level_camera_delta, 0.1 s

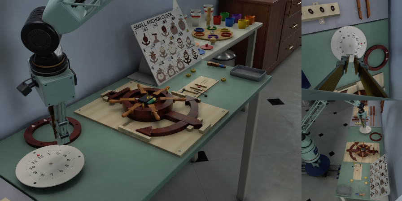R -271 542 834, -7 97 22, -53 -22 82, 20. Base. Camera 657, -1 46 89, 100 1 0

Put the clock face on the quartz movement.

R503506484516462493500 B500500500
